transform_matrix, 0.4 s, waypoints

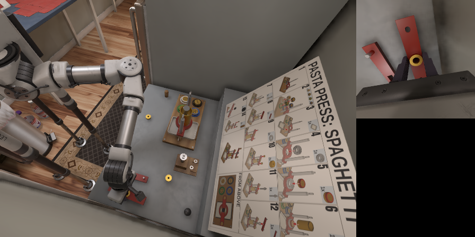R 645 -193 18, -1 -13 -99, -7 -99 13, 33. Camera 834 -251 753, -10 54 -84, 96 27 6
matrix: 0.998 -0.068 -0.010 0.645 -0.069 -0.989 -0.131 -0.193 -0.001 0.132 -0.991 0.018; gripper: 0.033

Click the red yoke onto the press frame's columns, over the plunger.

matrix: 0.994 0.107 -0.004 0.653 0.106 -0.986 -0.127 -0.169 -0.017 0.126 -0.992 0.087; gripper: 0.016
